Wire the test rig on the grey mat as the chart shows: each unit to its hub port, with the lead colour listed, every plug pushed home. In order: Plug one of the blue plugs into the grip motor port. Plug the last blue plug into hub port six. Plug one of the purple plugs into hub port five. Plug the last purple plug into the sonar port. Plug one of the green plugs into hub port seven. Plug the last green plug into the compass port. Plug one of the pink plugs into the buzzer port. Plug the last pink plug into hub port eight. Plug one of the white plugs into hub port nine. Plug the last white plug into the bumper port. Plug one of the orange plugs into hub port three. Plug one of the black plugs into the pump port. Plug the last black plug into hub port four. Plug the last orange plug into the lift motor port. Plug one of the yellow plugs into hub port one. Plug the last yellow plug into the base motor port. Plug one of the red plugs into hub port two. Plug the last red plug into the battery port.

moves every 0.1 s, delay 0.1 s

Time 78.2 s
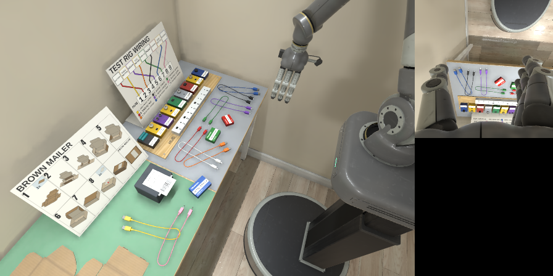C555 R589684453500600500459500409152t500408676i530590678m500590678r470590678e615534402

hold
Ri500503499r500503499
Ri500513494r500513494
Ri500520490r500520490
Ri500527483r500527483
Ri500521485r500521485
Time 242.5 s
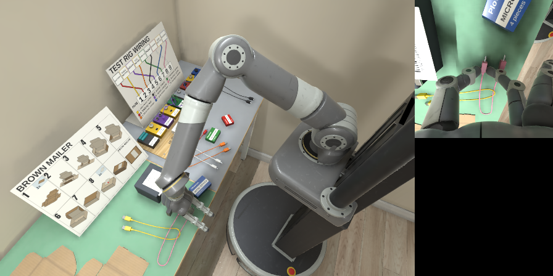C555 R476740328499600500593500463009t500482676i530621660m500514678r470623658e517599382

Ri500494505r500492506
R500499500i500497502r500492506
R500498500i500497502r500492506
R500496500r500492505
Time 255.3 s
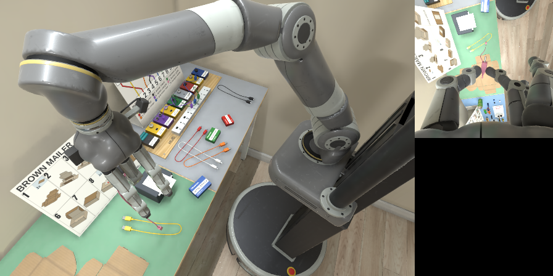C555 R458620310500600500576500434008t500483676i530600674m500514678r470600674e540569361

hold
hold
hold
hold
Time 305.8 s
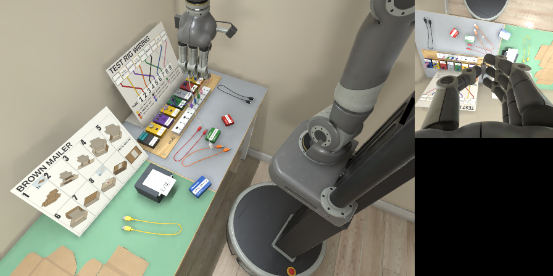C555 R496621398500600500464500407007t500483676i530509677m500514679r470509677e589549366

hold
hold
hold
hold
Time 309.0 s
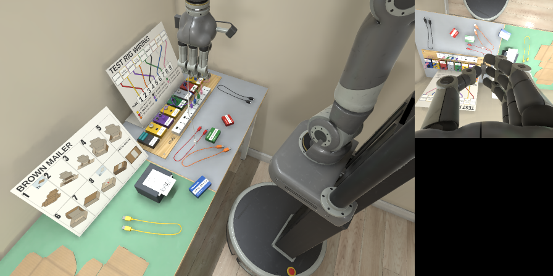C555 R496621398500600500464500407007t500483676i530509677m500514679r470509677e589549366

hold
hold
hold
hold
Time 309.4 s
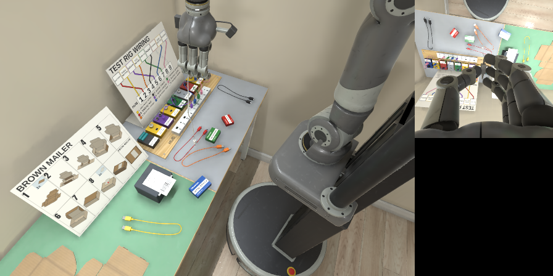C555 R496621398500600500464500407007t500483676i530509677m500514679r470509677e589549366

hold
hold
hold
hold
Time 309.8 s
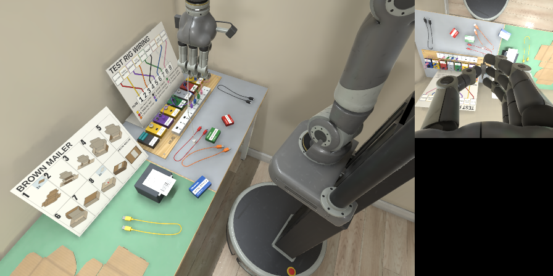C555 R496621398500600500464500407007t500483676i530509677m500514679r470509677e589549366

hold
hold
hold
hold
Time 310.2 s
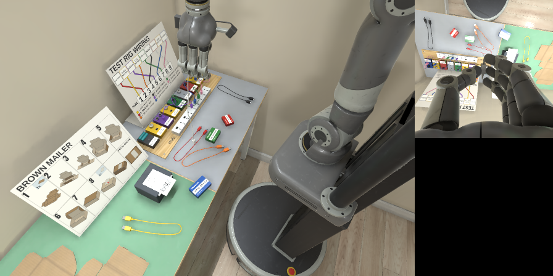C555 R496621398500600500464500407007t500483676i530509677m500514679r470509677e589549366

hold
hold
hold
hold
hold
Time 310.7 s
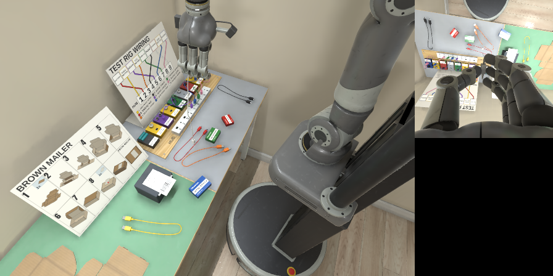C555 R496621398500600500464500407007t500483676i530509677m500514679r470509677e589549366

hold
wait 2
R502500503
R505500507
R506499510
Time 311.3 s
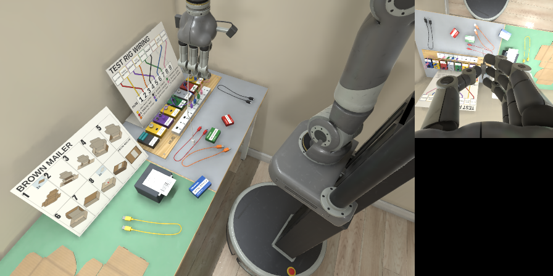C555 R497621400500600500464500407007t500483676i530509677m500514679r470509677e590549366

R507499510
R507500510
R508500512
R511499518
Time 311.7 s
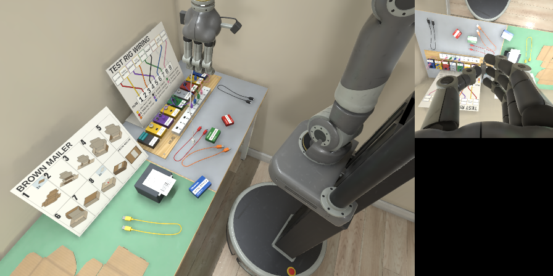C555 R500621404500600500464500407007t500483676i530509677m500514679r470509677e591549365

R515499524
R519499528
R520500530
R521500531
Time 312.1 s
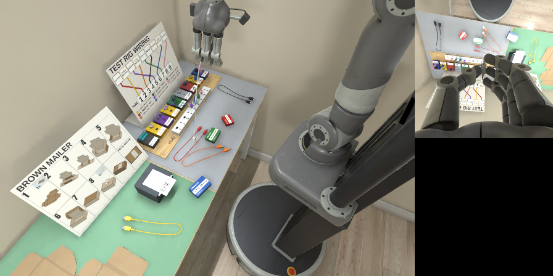C555 R508620416500600499464499407007t500483676i530509677m500514679r470509677e592549365

R522500532
R524499535
R526499537
R528500539
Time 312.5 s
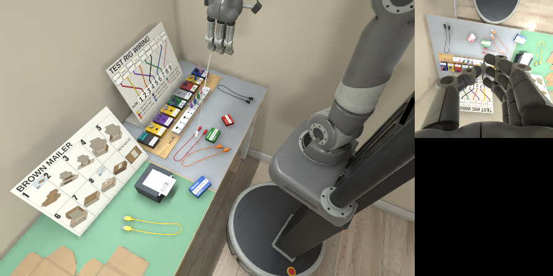C555 R518620432500600499464499407007t500483676i530509677m500514679r470509677e592549367

R529501540
R530502540
R531502540
R531502539
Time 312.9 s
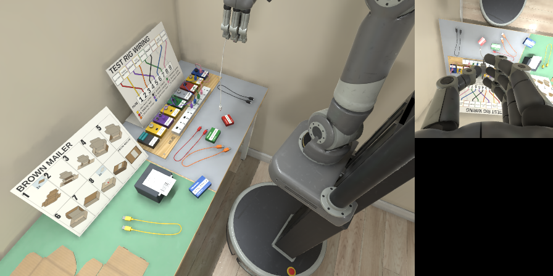C555 R531621450500600499464499407007t500483676i530509677m500514679r470509677e592549373

R531502538
R532503538
R533503538
R533503536
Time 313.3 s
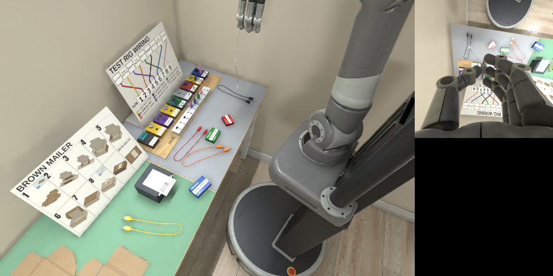C555 R545622467500600499464499407007t500483676i530509677m500514679r470509677e592551381

R531504534
R528504530
R526503528
R526503527e506505518
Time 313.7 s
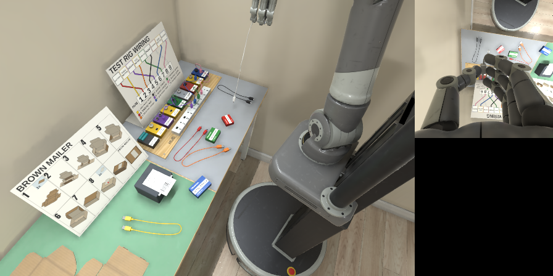C555 R558624481500600499464499407007t500483676i530509677m500514679r470509677e592553389

R526504526e510505519
R524504523e514506518
R520503520e517506517
R515501515e515505513
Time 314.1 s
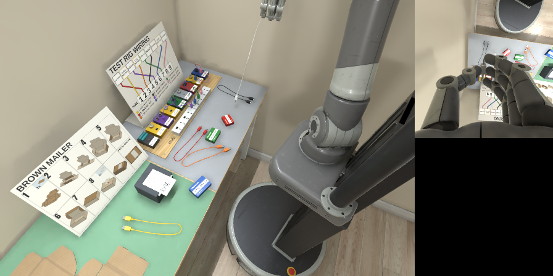C555 R568625492500600499464499407007t500483676i530509677m500514679r470509677e598555398

R511501511e511504509
R508502509e510504508
R508501508e510504508
R508501507501500500500e508504506
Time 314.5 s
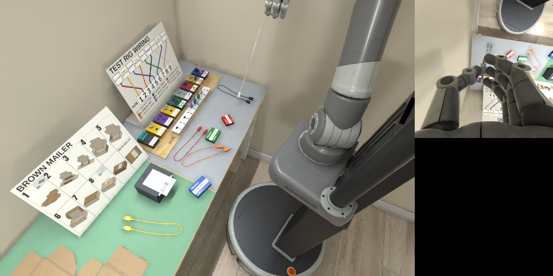C555 R573626497500600500464500407007t500483676i530509677m500514679r470509677e602557403

R506501506e506503505
R503500503e504502504
Re501500502
hold
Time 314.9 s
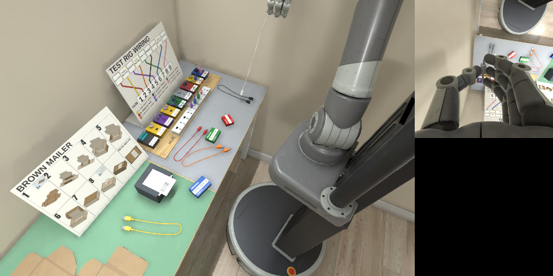C555 R574626498500600500464500407007t500483676i530509677m500514679r470509677e604558404

hold
hold
hold
hold
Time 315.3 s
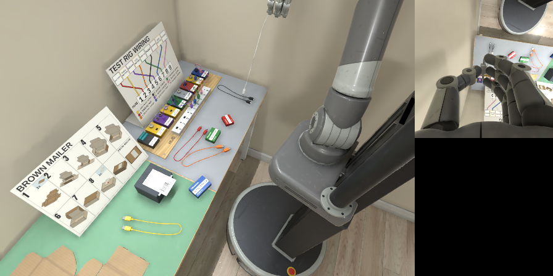C555 R574626498500600500464500407007t500483676i530509677m500514679r470509677e604558404

hold
hold
hold
hold
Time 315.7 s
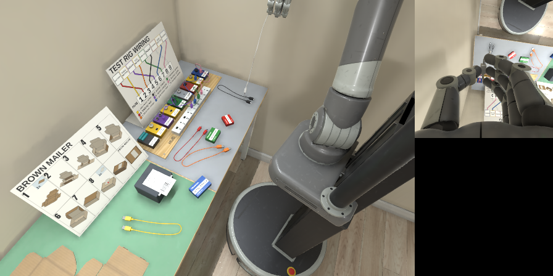C555 R574626498500600500464500407007t500483676i530509677m500514679r470509677e604558404

hold
hold
hold
hold
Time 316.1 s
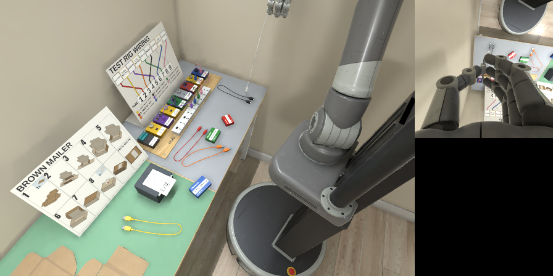C555 R574626498500600500464500407007t500483676i530509677m500514679r470509677e604558404

hold
hold
hold
hold
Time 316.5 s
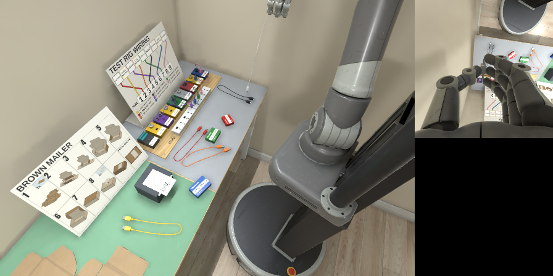C555 R574626498500600500464500407007t500483676i530509677m500514679r470509677e604558404

hold
hold
hold
hold
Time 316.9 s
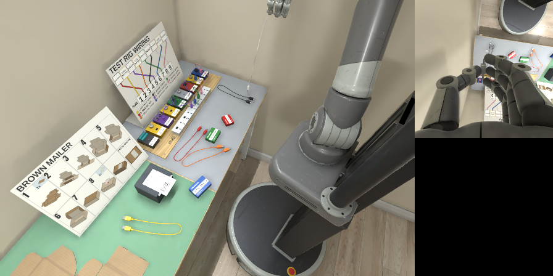C555 R574626498500600500464500407007t500483676i530509677m500514679r470509677e604558404

hold
hold
hold
hold
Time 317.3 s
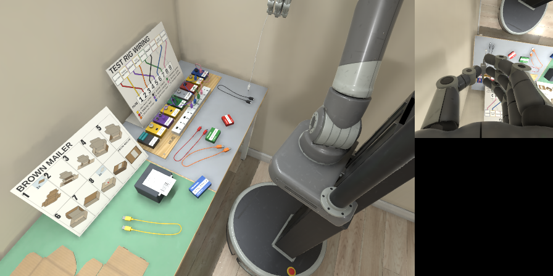C555 R574626498500600500464500407007t500483676i530509677m500514679r470509677e604558404

hold
hold
hold
hold
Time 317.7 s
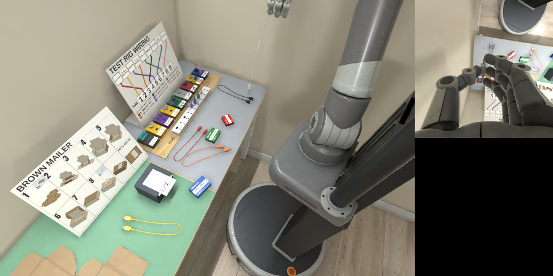C555 R574626498500600500464500407007t500483676i530509677m500514679r470509677e604558404

hold
hold
hold
hold
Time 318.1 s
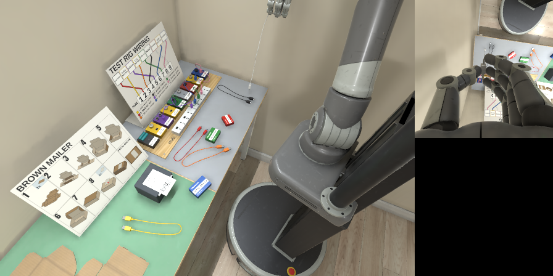C555 R574626498500600500464500407007t500483676i530509677m500514679r470509677e604558404

hold
hold
hold
hold
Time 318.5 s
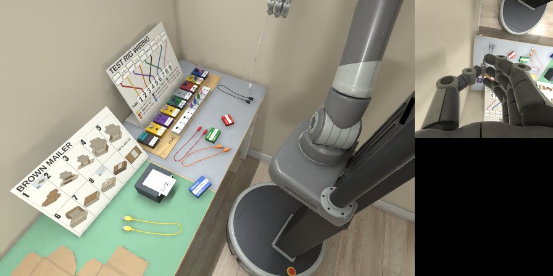C555 R574626498500600500464500407007t500483676i530509677m500514679r470509677e604558404

hold
hold
hold
hold
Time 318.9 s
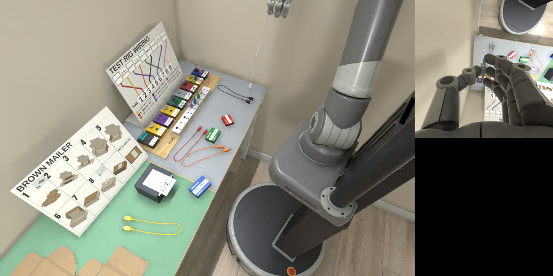C555 R574626498500600500464500407007t500483676i530509677m500514679r470509677e604558404

hold
hold
hold
hold
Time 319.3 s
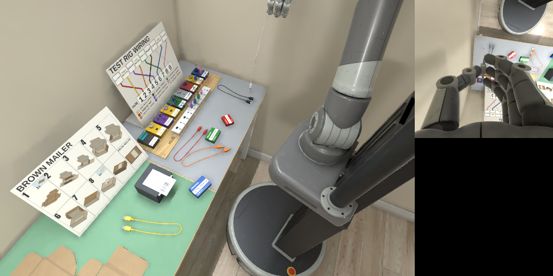C555 R574626498500600500464500407007t500483676i530509677m500514679r470509677e604558404

hold
hold
hold
hold
hold
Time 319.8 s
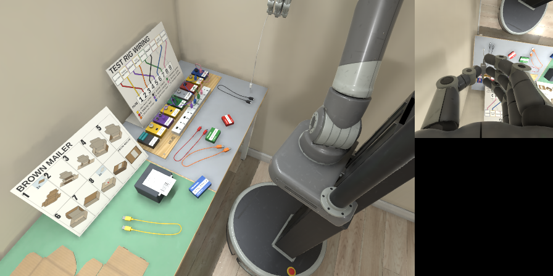C555 R574626498500600500464500407007t500483676i530509677m500514679r470509677e604558404

hold
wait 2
R501508500
R502516501
R497521504
